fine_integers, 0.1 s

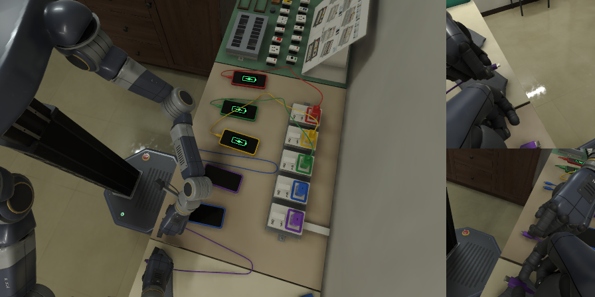R 343 -288 53, -41 1 -91, 2 100 0, 2, tips 19 35 106, 18 58 107, 7 46 62, -10 43 55, -22 42 51. L 335 -150 40, -44 3 -90, 8 100 0, 17, tips 17 -24 106, 17 -69 108, 6 -44 74, -10 -40 66, -21 -39 59. Base. Camera 584 -161 920, -13 34 -93, 96 27 -4
34285,-28770,5317,-240,-27175,-68,153,1875,3524,10644,1839,5793,10745,653,4561,6216,-992,4308,5535,-2236,4220,5082,33536,-15006,3954,-1006,-26874,-260,1699,1708,-2434,10642,1695,-6899,10787,616,-4367,7442,-981,-3997,6601,-2141,-3941,5940,0,0,0

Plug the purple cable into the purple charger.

34283,-28770,5316,-242,-27178,-67,0,1922,4716,9942,2055,4831,10178,655,4559,6225,-1021,4343,5485,-2204,4215,5104,33539,-15007,3948,-1005,-26876,-259,1743,1718,-2427,10635,1684,-6879,10786,616,-4381,7471,-981,-3995,6653,-2121,-3942,5951,2,3,0
